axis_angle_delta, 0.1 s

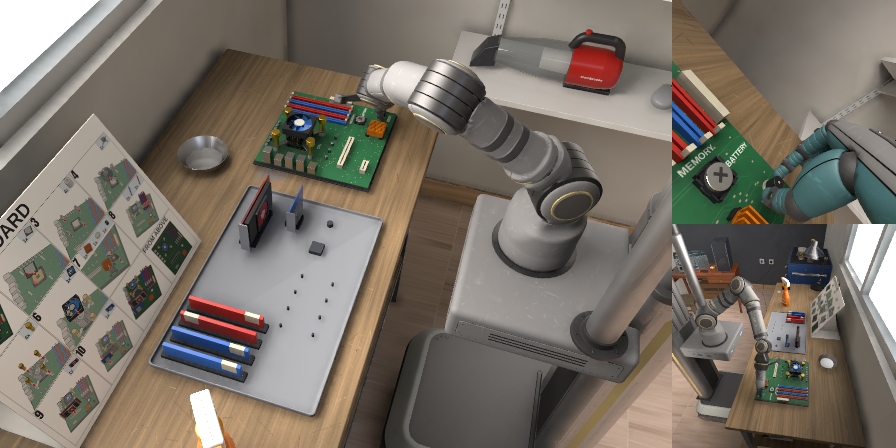R 417 -289 30, -3 -15 -99, 1 -99 15, 4, tips 13 29 104, 13 54 106, 5 37 56. Base. Camera 207 797 926, 18 -63 -76, -95 -31 3

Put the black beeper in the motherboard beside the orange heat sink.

position: 0.0 0.0 0.0; gripper: 0.7; thumb: 0.1 -0.3 0.0; index: 0.0 0.0 0.0; middle: 0.0 0.0 0.0
base: 0.0 0.0 0.0
